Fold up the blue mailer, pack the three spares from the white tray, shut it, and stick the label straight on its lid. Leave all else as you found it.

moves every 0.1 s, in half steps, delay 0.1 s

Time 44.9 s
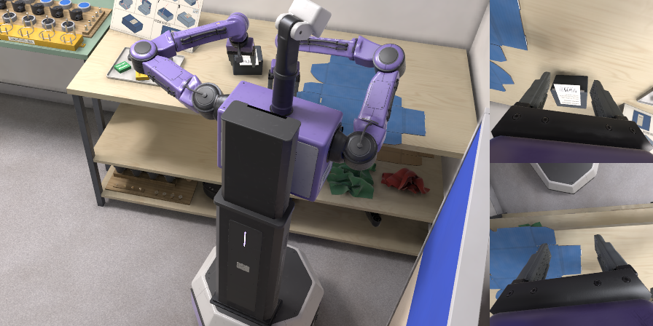C545 R546801629500600500400500508062e620736590 L512806681515593532402509519056e428765631

R638548496500504500460e609538454 L623554406
R642550497500506500476e605540445 L626554403
R642548497e599544439 L626554403
R644550498499506498500e592546433 L624554402
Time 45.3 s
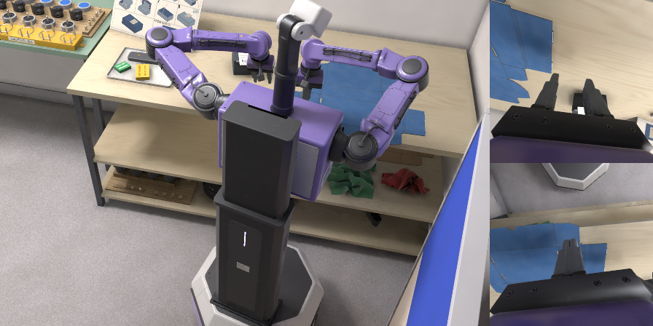C545 R569809629499600500401499511000e639742582 L533814666514594533402508518044e441757642

R644550498499506498500e581546429 L626554403e658468558
R644550498e573548425 L623552404e665478543
R644550498500504500500e566548423 L605544418499502498500e647490525
R644550498501504498500e555548424 L581534436e613496512
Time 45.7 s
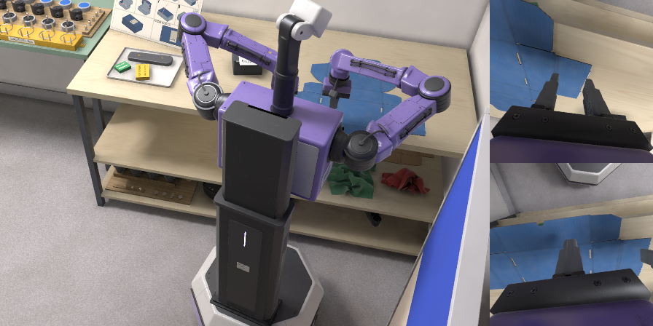C545 R595818628499600500401499515000e654751570 L554824649514594533402508518044e469750652

R642548497501506498500e546546428 L548520464
R636546497499506498500e538544432 L521508485
R615540498
R588530498
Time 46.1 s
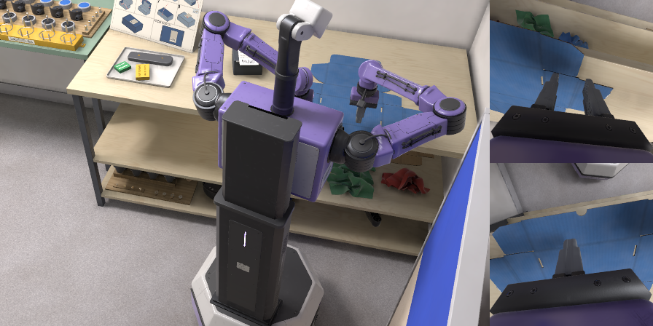C545 R620826628499600500402499518000e663759556 L565829640514594532402508519044e484750653

R550518500501502498500
hold
hold
R500498500
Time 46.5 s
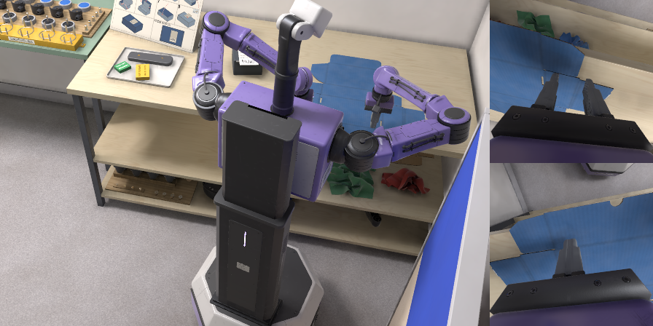C545 R632831627500600500402500519000e665762551 L565829640515594532402509519044e484750653

hold
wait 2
R500512500 L502504501
R502524501 L502510501
R502532501 L502514499
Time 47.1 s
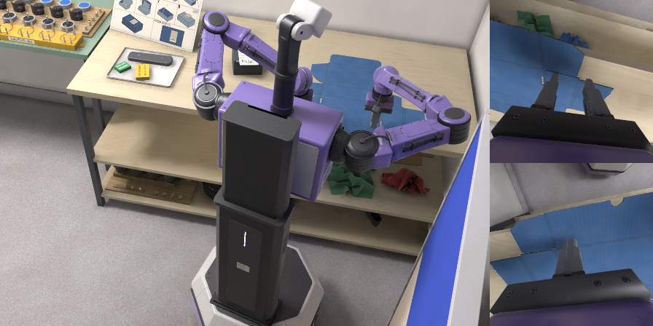C545 R632832627500600500402500519000e665763552 L565829640515594532402509519044e484750654

R502528501 L502514501
R500522500 L504512501
R498518499 L502512501
R500516500 L502512499
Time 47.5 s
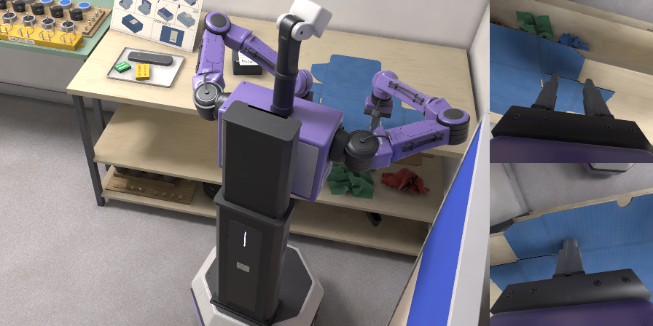C545 R632836627500600500402500519000e665764552 L566831640515594532402509519044e485751654

R500514500 L502512499
R500512500
R500514500 L502506501
hold
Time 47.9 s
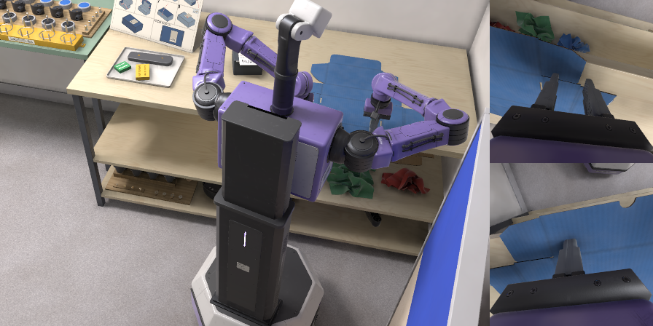C545 R632838627500600500402500519000e665765553 L566833640515594532402509519044e486752654

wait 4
L501500502
hold
hold
L503508503
R500512500 L505514504499502502500
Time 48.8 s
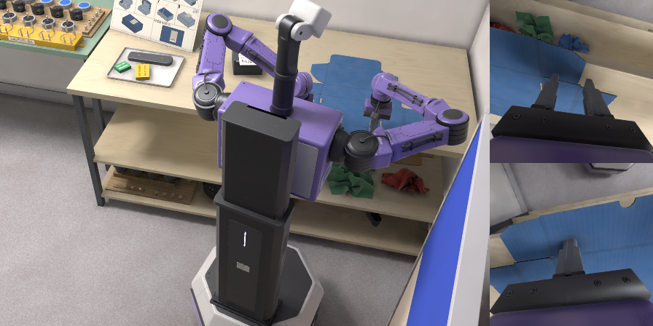C545 R632838627500600500402500519000e665765553 L566834640515594532402509519044e486752654

L507518504
L508516502e507512504
L510510501e510512503
L515506498
